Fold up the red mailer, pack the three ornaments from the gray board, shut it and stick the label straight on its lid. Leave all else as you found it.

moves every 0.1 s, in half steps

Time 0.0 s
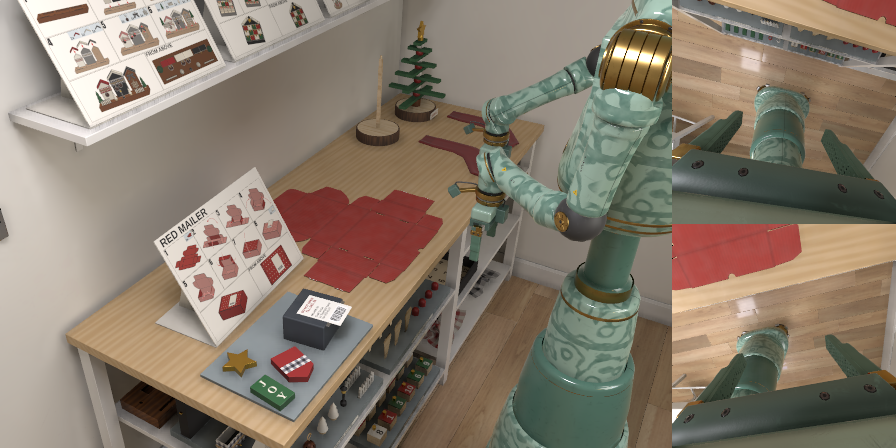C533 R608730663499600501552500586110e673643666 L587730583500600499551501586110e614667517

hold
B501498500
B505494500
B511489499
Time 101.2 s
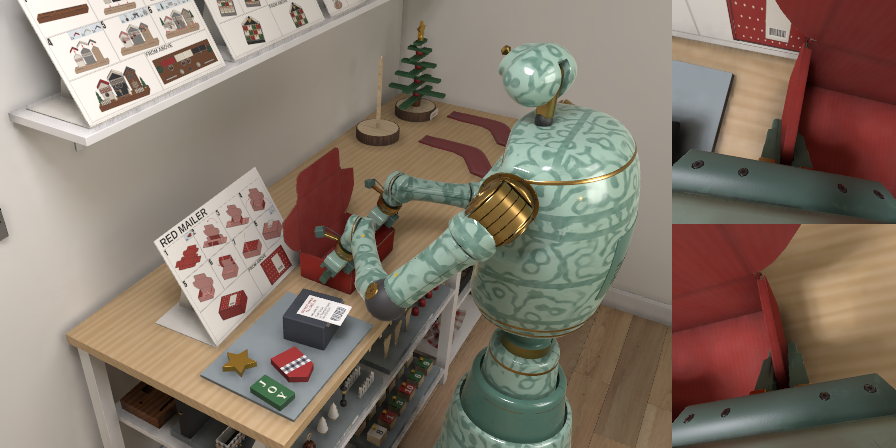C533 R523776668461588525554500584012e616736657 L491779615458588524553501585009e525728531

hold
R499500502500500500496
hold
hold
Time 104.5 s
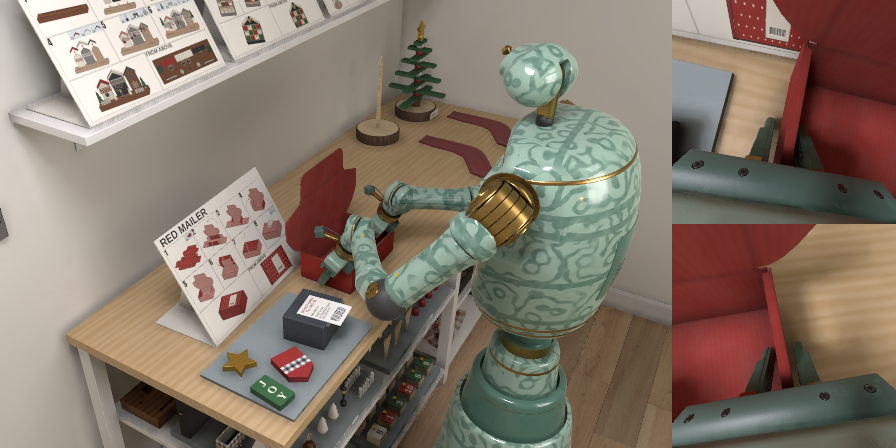C533 R524779669462584538552485584025e616736656 L491779615459588524553501585027e525728531

L498504499
hold
R499530504
hold
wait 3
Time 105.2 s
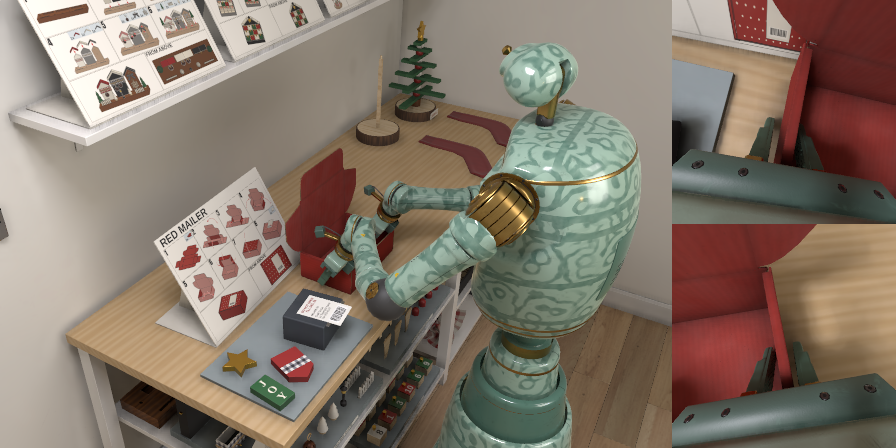C533 R524779669463585538552485584025e616736656 L491779615458588524552502585027e525728531

R499502504502502505500 L506470496499502497503
R501472503501502504504 L512432491495502492504e481486493
R505438498493502502500e501498504 L513410488493500489500
R514420490482502496503 L514412484493500489503
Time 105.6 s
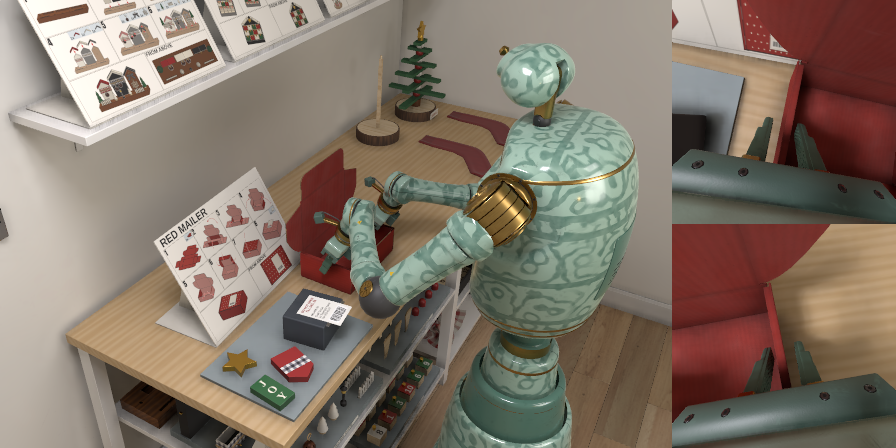C533 R525770668464587534553488584032e616737656 L493765613464591521553502585034e522726530

R517416487476500491500 L507424475493502489500
R516420491476498489503 L493442459493502489504
R515426501482490491500 L474466437495502492500
R515436512489482496500 L462486418496504494504
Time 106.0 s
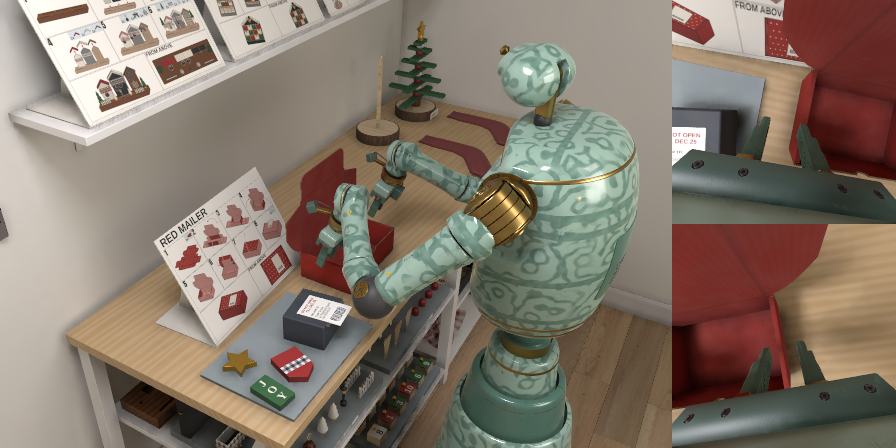C533 R528754668468593519548499588035e611736654 L490755602470594518554501584042e519722525

R516446525494472500500 L455498407497506497500
R517452536499466504505e511482546 L452500404497506497504
R515454540501462504500e516480550 L451502406495506496500
R515454540501462504500 L449502405496506494504
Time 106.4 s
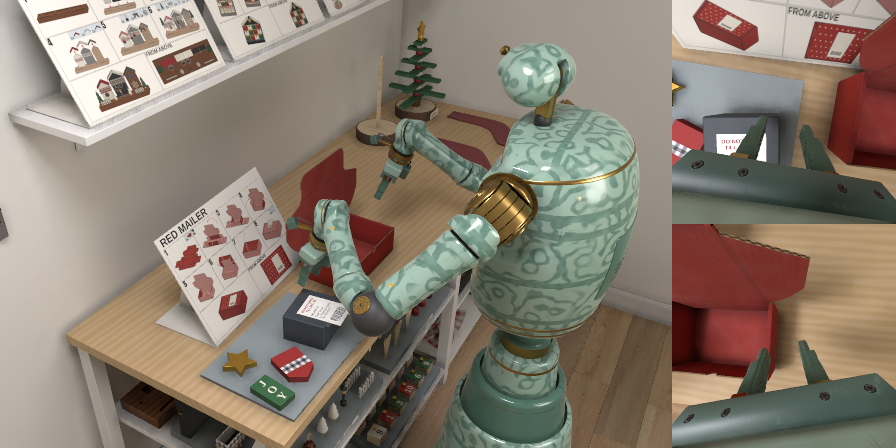C533 R532743675462592509525500597040e613732662 L480755582473595517559502581050e517718508

R512458536501464504500 L449502405498506495500
R510462536500464506503 L450502403497506497504
R507464534499464508500 L450502403497504497500
R502472530499464508500 L452502404497504497504
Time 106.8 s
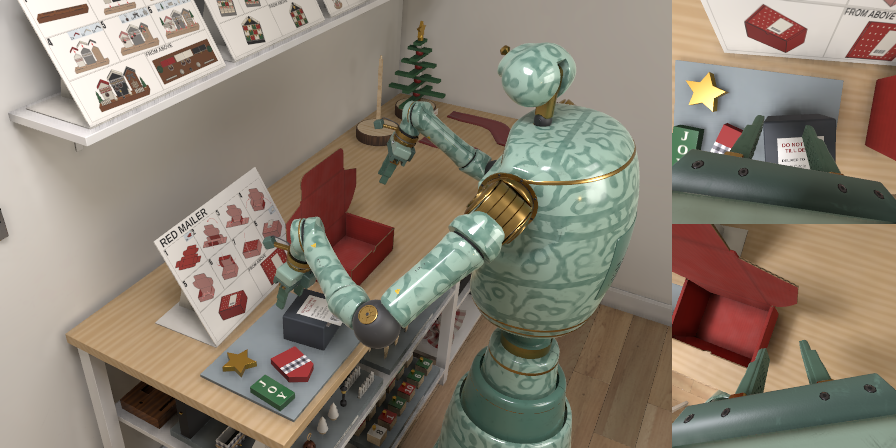C533 R534735682457590498498501600043e615728670 L469755562477596516562501579058e517711492

R495478526497464508500 L452502404497506497500
R490484522495464509500e490488509 L451502406497506497505
R484488520494466511500 L452502404497506497500
R481492517493466512500 L452502404497506497504
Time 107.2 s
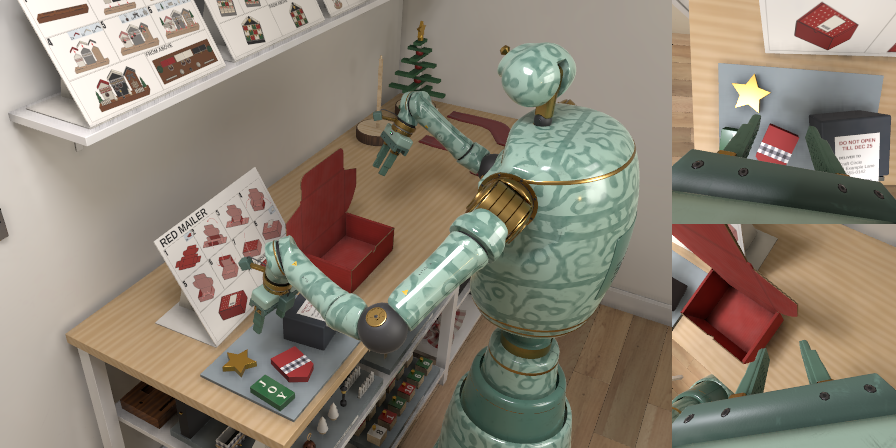C533 R531732687453587483471503596043e613725673 L458756541480597515566501575067e519705482

R480494514493466512500 L450502403497504497500
R480496514493466512500 L454500411497504497500
R481494517493466512500 L472500443
R483494517494466511500
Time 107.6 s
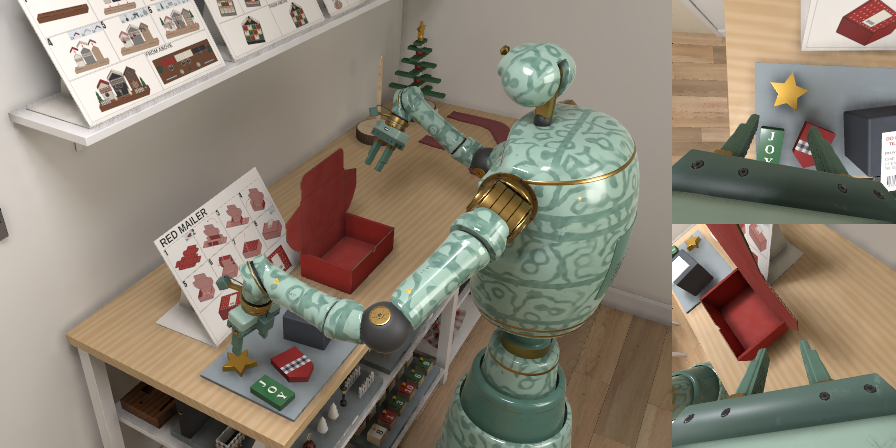C533 R527731691452581466447504585043e608720675 L450756526483597515568501574067e520700478

R483494517494466511500e464470506
R481494517493466512500
R482494515493466512500 L500500500
R483494517494466511500
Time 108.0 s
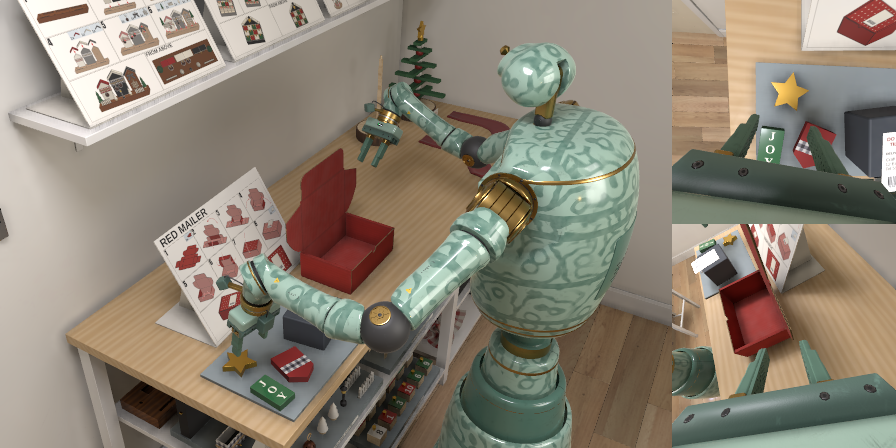C533 R523730694457575450427503568043e600713677 L450756526483597514567501574067e520700478

R484494515496468511500
R484494514496470511500
R492496510497480508500
hold
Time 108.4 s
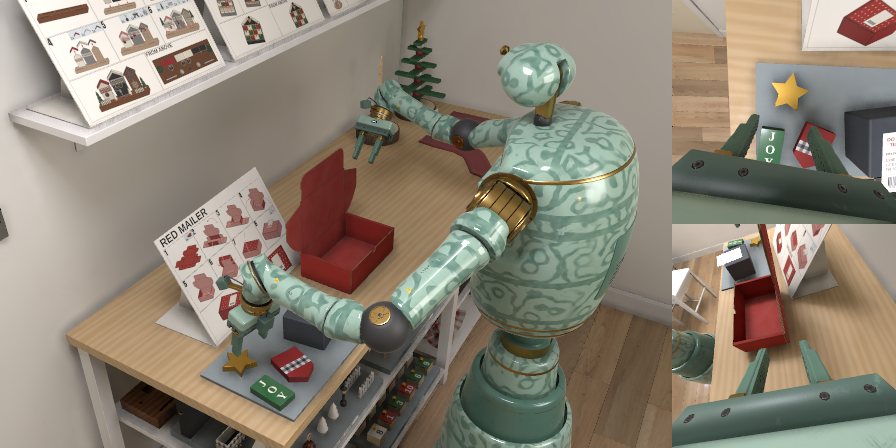C533 R520729697462570440415500553043e592700679 L450756526483597514567501574067e520701478

R500500500
hold
R500498500500500500500
hold
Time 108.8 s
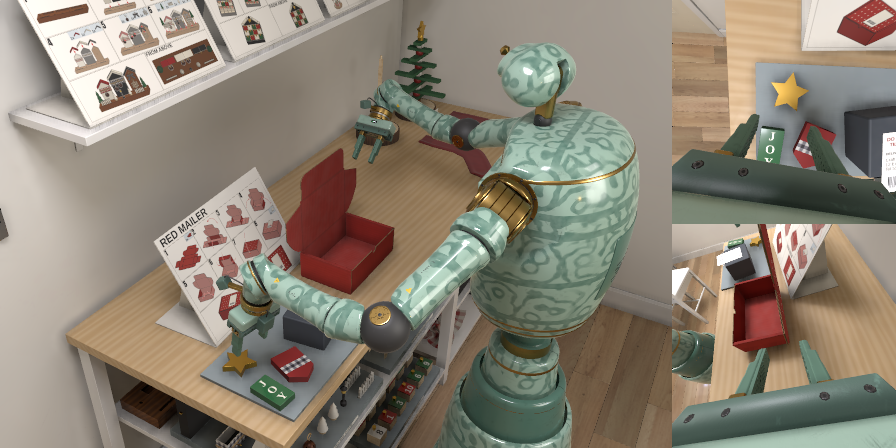C533 R520729697462571440415500553043e592700679 L450756526483597514567501574067e520701478

hold
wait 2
R503500499
R503498499 L503498497
Le504506499
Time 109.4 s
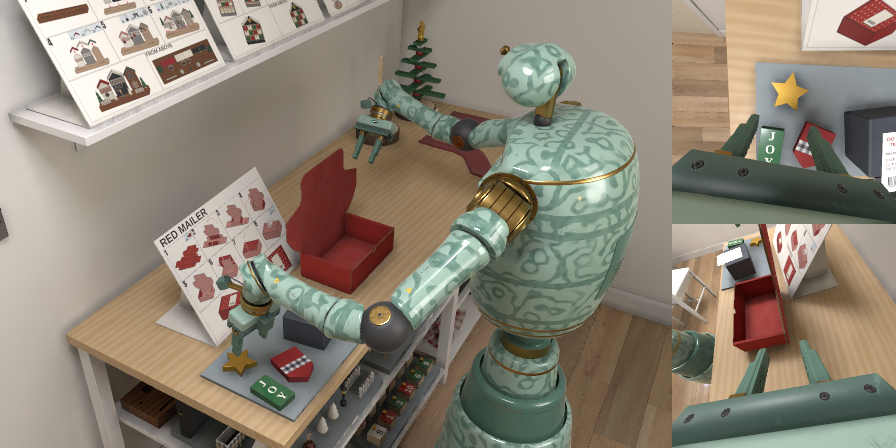C533 R520729697462571440416500553043e593700679 L451756526483597514567501574067e520700477

hold
hold
hold
L488526515
